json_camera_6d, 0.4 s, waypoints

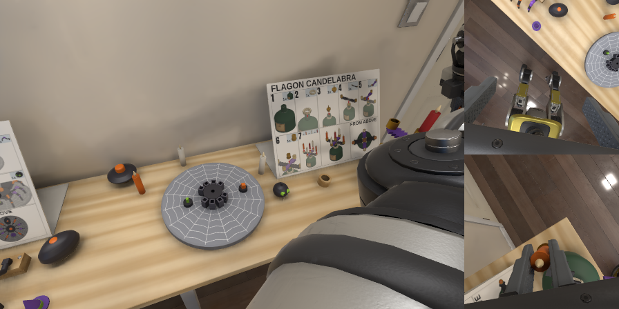R 589 -100 567, 41 69 60, -2 66 -75, 19. L -310 -57 95, 0 75 66, 67 -49 56, 110. Base. Head -48 41. Camera 1318, 0 -75 -66
{"right": {"position": [0.589, -0.100, 0.567], "rotation": [0.914, -0.297, -0.277, -0.015, 0.656, -0.754], "gripper": 0.019}, "left": {"position": [-0.310, -0.057, 0.095], "rotation": [-0.744, -0.441, 0.502, 0.668, -0.490, 0.560], "gripper": 0.110}, "base": [0.000, 0.000, 0.000], "head": [-0.837, 0.719]}

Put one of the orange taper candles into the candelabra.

{"right": {"position": [0.589, -0.096, 0.571], "rotation": [0.914, -0.305, -0.266, 0.000, 0.657, -0.754], "gripper": 0.014}, "left": {"position": [-0.309, -0.057, 0.095], "rotation": [-0.744, -0.441, 0.502, 0.668, -0.490, 0.560], "gripper": 0.110}, "base": [0.000, 0.000, -0.001], "head": [-0.830, 0.715]}
